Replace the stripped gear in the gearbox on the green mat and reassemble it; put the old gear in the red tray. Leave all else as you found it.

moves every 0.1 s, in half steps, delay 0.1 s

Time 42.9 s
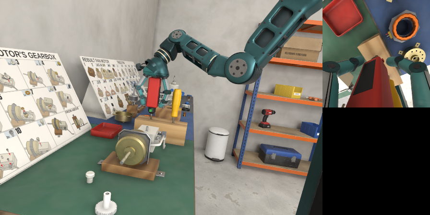C511 R498534438499600496592502538060t500461652i531518652m465520652e563495406

R500488500t500497500
R500470502
R500442502
R499416504
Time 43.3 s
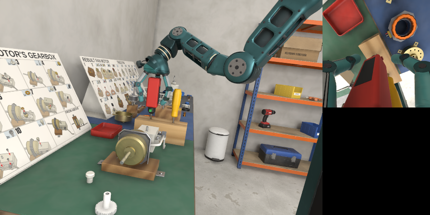C511 R498530438499600496592502538072t500456652i538522652m462522652e563494407

R501402504
R500402502
R492420485
R482440467
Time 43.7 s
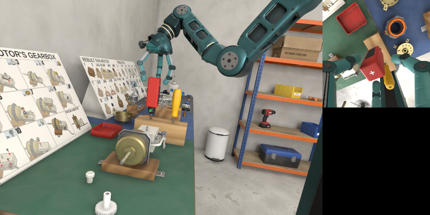C511 R498510439499600496592503538072t500455652i538522652m462522652e558490411

R475460438501502498500
R472474418
R479502406502500500500
R488528408502500500500
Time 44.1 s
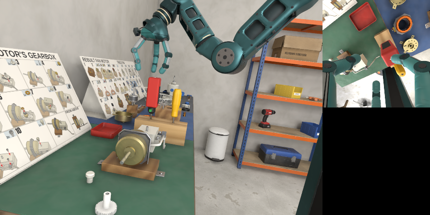C511 R493503426500600497593501537072t500455652i538522652m462522652e552488408

R499558420502500500500
R504574433
R513584441502500500500
R515584443
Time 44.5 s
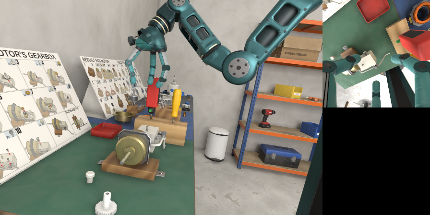C511 R493515410500600499593500537072t500455652i538522652m462522652e557495397

R519586444
R522582447
R521572458
R517556467502500501500
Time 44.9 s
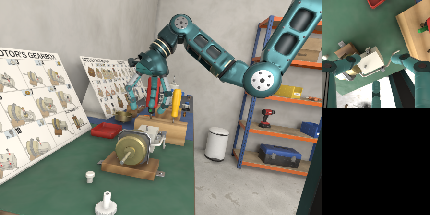C511 R497532399501600499593500537072t500455652i538522652m462522652e569501388

R508532484
hold
hold
R500500500
R500502500
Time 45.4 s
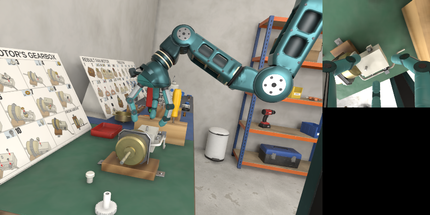C511 R498538396500600501593500537072t500455652i538522652m462522652e575502385

R500514500498500500500
R501526498
R501534498
R500534500
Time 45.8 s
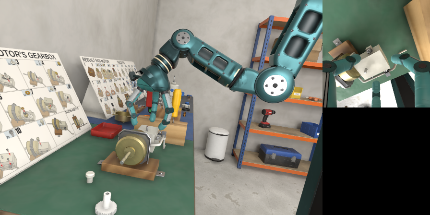C511 R499541395500600500593500537072t500455652i538522652m462522652e576503385

R500526500
R500516500500502500500
R500508500
R500502500500500500500
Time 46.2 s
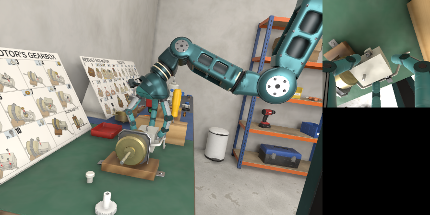C511 R499546395500600500593500537072t500455652i538522652m462522652e577503385

R500500500
hold
Rt500503500i498499500m502499500
Rt500508500i493496500m507496500
Rt500512500i490494500m510494500
Rt500512500i490494500m510494500
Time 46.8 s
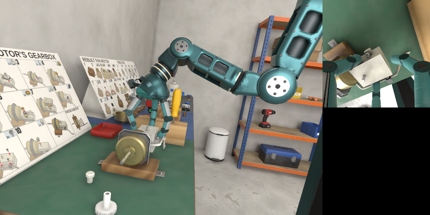C511 R499546395500600500593500537067t500459652i536521652m464521652e577503385

Rt500503499i497498499m504497499
Rt500511496i489494495m515491494
Rt500519492i480489490m526485489
Rt500522492i479488490m528484488
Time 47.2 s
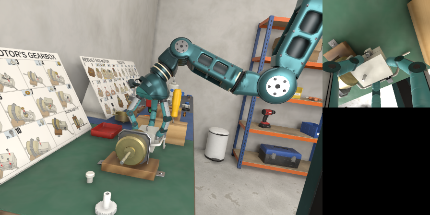C511 R499546395500600500593500537055t500462653i527516651m467519653e577503385

hold
R500498500m527484488
R500494500i481489492m527484488
R500492500m527484488
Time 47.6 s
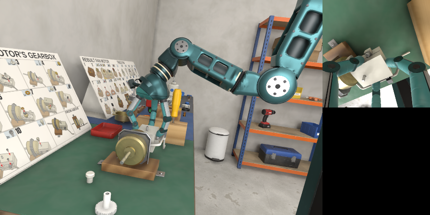C511 R499546395500600500593500537053t500463652i526515650m467519652e577503385

R500492500
R500492500
R500492500
Rt500522492i485492493m527483487
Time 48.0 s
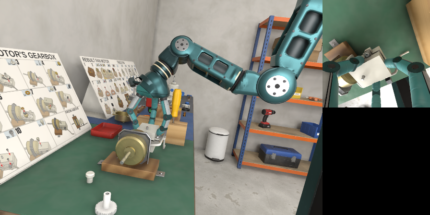C511 R499545396500600500593500537051t500463652i523514650m467519652e577503385

Rm527483488
Ri485492494m527483488
Rm527482488
Rm527482488
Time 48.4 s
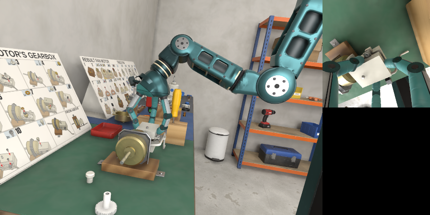C511 R499544395500600500593500537051t500463652i524514650m467519652e577503385

R500496500m526482487
R500488500m526482487
R500476500m526481487
R500468500m526481488
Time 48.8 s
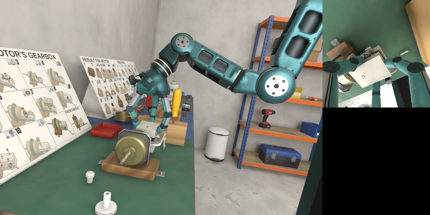C511 R499543395500600500593500537051t500463652i524514650m468519652e576503385

R500462500i486492494m526481488
R496462501m526481488
R474462504m526481487
R447468509m525480487
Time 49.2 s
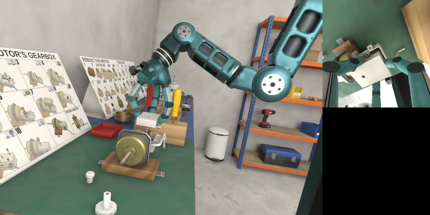C511 R498535396500600500593500537051t500463652i524514650m468519652e574502385

R419488513m525480487
R403512517m525480487
R405542517m525480487
R419566515m525480487
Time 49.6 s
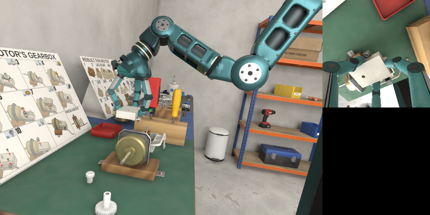C511 R481534399501600499593499537051t500463652i524514650m468519652e560497389

R437586511i487493495m525479487
R447592509i487493495m525479487
R459586508m525479487
R469568508m525479488
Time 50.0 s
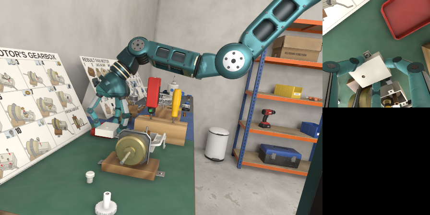C511 R468552401501600499593499537051t500463652i524514650m468519652e549491391

R483540504i487493495m525479487
Rm525479487
R500502500i488493495m524479487
Rm524479488
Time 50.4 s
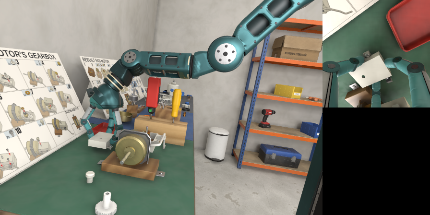C511 R465559402500600500593500537051t500463652i524514650m468519652e544488392

Rt499522492m524479488
Rt499522492i488494496m524479487
Rt499522492m524478487
R501500504498500500500t499522492i489494496m524478487
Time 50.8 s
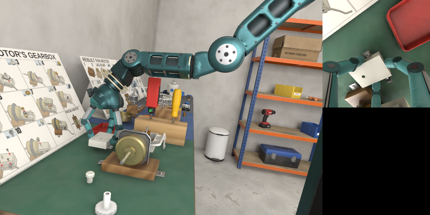C511 R465559402500600500593500537051t500463652i524514651m468519652e544488392

R499502506t499522492m524478488
R499510506498500499500t499522492m524478488
R500518502t499522492m524478487
R500520500t499522492i489494496m524478487
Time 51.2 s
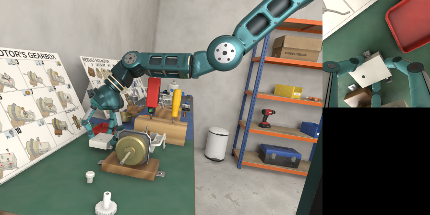C511 R465560402501600498593500537051t500463652i524514651m468519652e543487393

R500518498t499522492m524478487
Rt499522492i490494496m524478487
Rt499522492m524478487
Rt499522492m524478487
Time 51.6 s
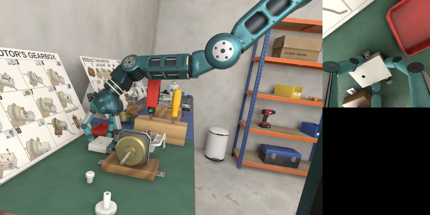C511 R465562402500600498593500537051t500464652i524514651m468519652e542486394

Rt499522492i490495497m523478487
Rt499522492m523477487
Rt499517495i493496498m519483492
Rt500506498i497499499m506494498
Rt500499500i501500500m500500501
Rt500499500m499500500
Rt500499500i502501500m499501500
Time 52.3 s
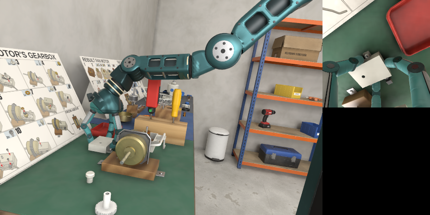C511 R465562402500600498593500537054t500462652i525514651m466520652e542486394

Rt500498500i502501500m499501500
R500500500t500495500i507504500m496503500
Rt500490500i513508501m492505500
R500496500t500492500i512507501m493504500
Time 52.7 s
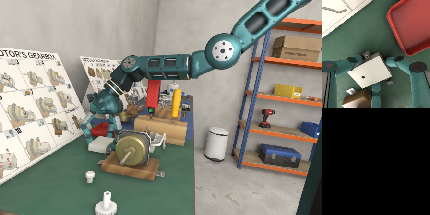C511 R465563402501600498593500537062t500458652i529517651m463521652e542486394

R500486500t500497500i509505501m497501500
R504474499
R515458494
R532446486
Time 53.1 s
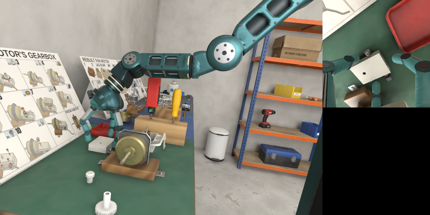C511 R466559402501600498593500537078t500452652i540523652m459524652e543487393

R548432478
R561424473
R567422471502500500500
R571426470
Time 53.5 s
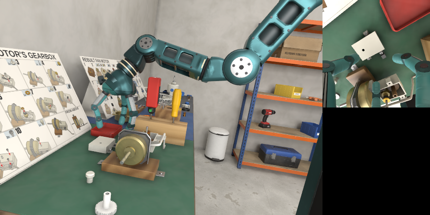C511 R476545398500600498593501537078t500453652i540523652m459524652e554494390

R580446466
R586470463
R576498467501500498500
R557516474
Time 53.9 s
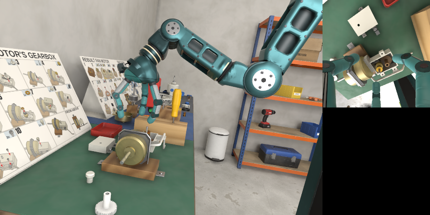C511 R492535391499600499593501537078t500453652i540523652m459524652e567500385

R532518486
hold
hold
hold
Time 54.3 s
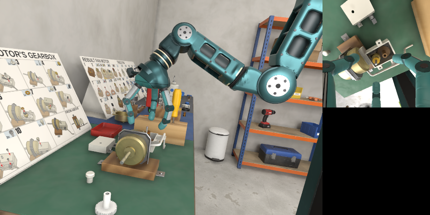C511 R498538388500600500593500537078t500453652i540523652m459524652e575503383

R500506498t500502500i498499500m502499500
R500514498t500508500i493496500m507496500
R501518498t500512500i490494500m510494500
R500518500t500512500i490494500m510494500
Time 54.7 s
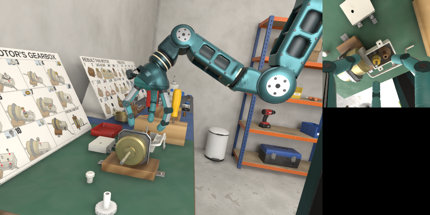C511 R497540388500600500593500537069t500458652i536521652m462522652e575503383

R500516500t500511500i490494500m510494500
R500514500t500511500i490494500m510494500
R500512500t500511500i490494500m510494500
Rt500511500i490494500m510494500
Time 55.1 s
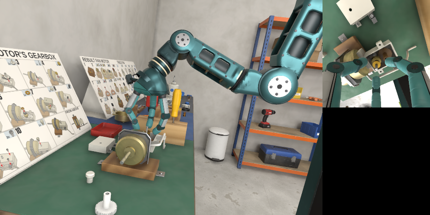C511 R497543388500600500593500537040t500472652i524514652m475515652e576503383

R500502500t500511500i490494500m510494500
Rt500510500i491495500m510494500
Rt500503499i495497498m505497498
Rt500501500i498499500m502499500
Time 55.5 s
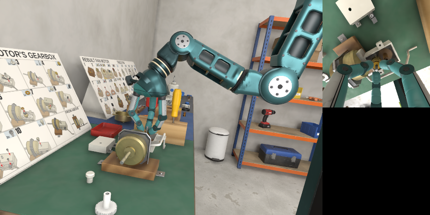C511 R497543388500600500593500537012t500486652i512507652m487507652e576503383

Ri499499500m501499500
Rt500504499i495497498m505497498
Rt500501500i499499500m501499500
Rt500501499i498499499m502499499
Rt500503499i495497498m505497498
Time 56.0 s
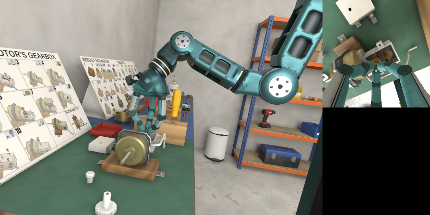C511 R497543388500600500593500537007t500487652i509505651m490506651e576503383

Rt500500501i501500500m500500501
Rt500502500i497498499m503498499
Rt500505497i494497496m506496496
Ri493496496
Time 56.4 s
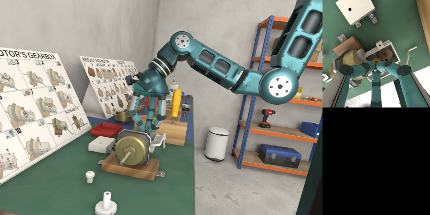C511 R497543388500600500593500537005t500488652i509505651m491505652e576503383

R500498500t500506497m507496496
R500482500
R500466500m506497497
R500456500t500505498
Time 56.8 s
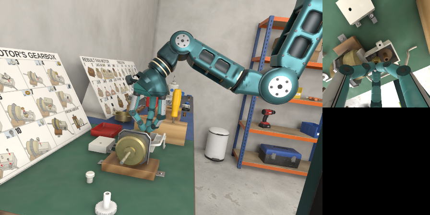C511 R498542388500600500593500537002t500489651i507504650m492504650e576503383

R496458501
R472462505
R447470509
R419494513
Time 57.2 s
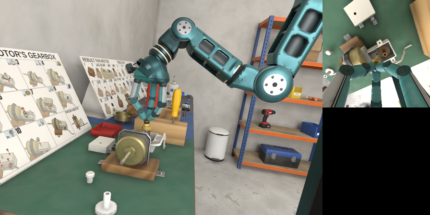C511 R496534389500600500593500537002t500489651i507504650m492504650e572502384

R401522518
R396538519
R400544520
R417544516
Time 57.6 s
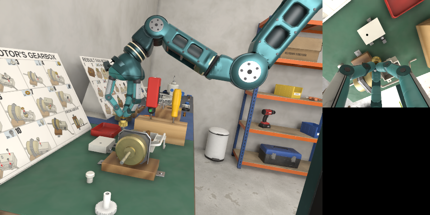C511 R477536392501600500593499537002t500489651i507504650m492504650e556495387

R439540513
R466524506
R488510503
hold
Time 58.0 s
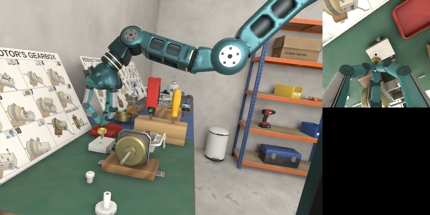C511 R464544394501600500593499537002t500489651i507504650m492504650e545489389

hold
hold
hold
R502502501495500505500
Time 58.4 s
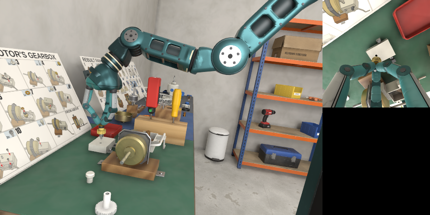C511 R464544394500600500593500537002t500489651i507504650m492504650e545489389

R503504503489500507500
R505512505491500506500
R502520501
R502524500
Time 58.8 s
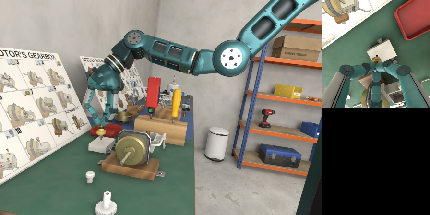C511 R464545395497600495593505537002t500489651i507504650m492504650e547490390

R498518500
R498512500
R500504500
hold
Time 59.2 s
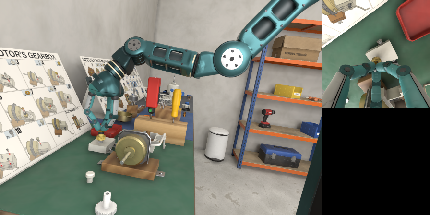C511 R464549395496600495593505537002t500489651i507504650m492504650e547490390

hold
hold
hold
hold
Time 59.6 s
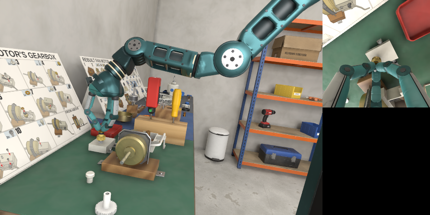C511 R464549395496600495593505537002t500489651i507504650m492504650e547490390

hold
hold
hold
Ri495497498m505497498
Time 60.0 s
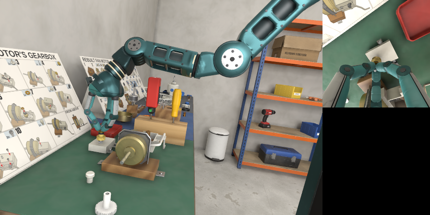C511 R464549395496600495593505537002t500489651i507504650m492504650e547490390

R500498500t500502499i498498499m502499499
Rt500499500i501500500m500500499
Rm499500500
Rt500498500i502501500m499501500
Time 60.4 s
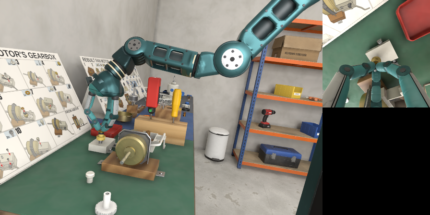C511 R464549395496600495593505537003t500489651i508504650m492505651e547490390

Rt500498500i502501500m498501500
Rt500496500i503502500m497502500
R500498500t500490500i510506501m490506501
R500488500t500485501i515509502m485509502
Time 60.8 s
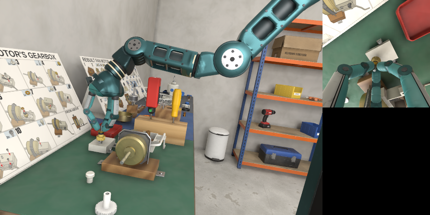C511 R464549395496600495593505537010t500485651i510506650m489506651e547490390

R504476501t500482501i518510502m482510502
R523464501t500484501i516509501m484509501
R548462501501500498500i511506500
R578470500503500497500t500495500
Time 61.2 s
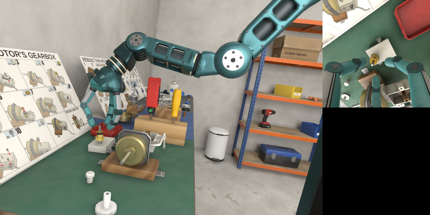C511 R466544395496600495593506537049t500466653i528516652m472516653e549491390

R598482499505500497500
R609490498505500495500
R607496499505500495500
R588508499503500495500
